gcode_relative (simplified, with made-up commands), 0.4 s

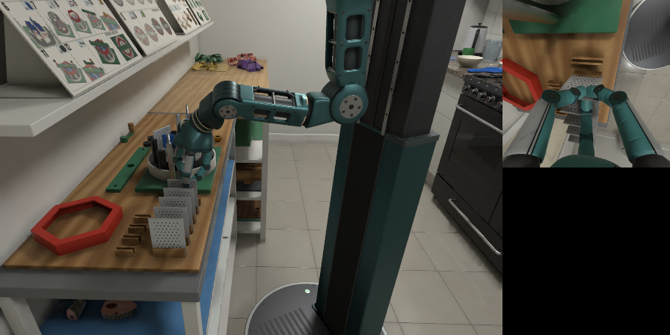R 383 -122 108, 22 -3 -98, -55 82 -15, 2, tips 0 -8 151, 6 3 152, -11 6 152. Base. Camera 525 600 527, -35 -81 -47, -92 40 0

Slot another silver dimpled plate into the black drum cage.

G91 G1 X0.9 Y-2.1 Z24.4 A0.2 B-0.1 C-0.8 S18.5
M100 (thumb) 0.0 9.8 -6.1
M100 (index) -11.9 -6.3 -11.1
M100 (middle) 11.2 -6.1 -10.6
